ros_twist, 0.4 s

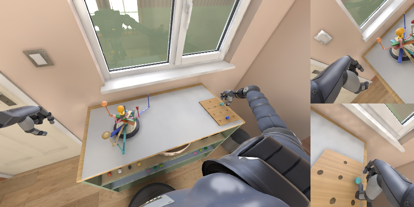R 406 -760 54, 2 0 -100, 92 -39 2, 20, tips 17 22 106, 17 72 108, 7 44 74, -10 40 66, -21 39 59. L 501 251 270, 2 -1 -100, -94 33 -2, 20, tips 15 -22 125, 15 -72 126, 6 -43 74, -10 -40 66, -21 -39 60. Base. Head -26 46. Camera 123 -36 624, 63 -30 -72, -43 -90 0

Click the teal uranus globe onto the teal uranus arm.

right_twist: {linear: {x: 0.000, y: -0.003, z: -0.014}, angular: {x: 0.00, y: 0.00, z: 0.00}}
right_gripper: {position: 0.021}
right_thumb: {thumb_x: 0.000, thumb_y: 0.000, thumb_z: 0.000}
right_index: {index_x: 0.000, index_y: 0.000, index_z: 0.000}
right_middle: {middle_x: 0.000, middle_y: 0.000, middle_z: 0.000}
right_ring: {ring_x: 0.000, ring_y: 0.000, ring_z: 0.000}
right_little: {little_x: 0.000, little_y: 0.000, little_z: 0.000}
left_twist: {linear: {x: 0.000, y: 0.000, z: 0.000}, angular: {x: 0.00, y: 0.00, z: 0.00}}
left_gripper: {position: 0.020}
left_thumb: {thumb_x: 0.000, thumb_y: 0.000, thumb_z: 0.000}
left_index: {index_x: 0.000, index_y: 0.000, index_z: 0.000}
left_middle: {middle_x: 0.000, middle_y: 0.000, middle_z: 0.000}
left_ring: {ring_x: 0.000, ring_y: 0.000, ring_z: 0.000}
left_little: {little_x: 0.000, little_y: 0.000, little_z: 0.000}
cmd_vel: {linear: {x: 0.000, y: 0.000}, angular: {z: 0.000}}
head: {pan: 0.00, tilt: 0.00}
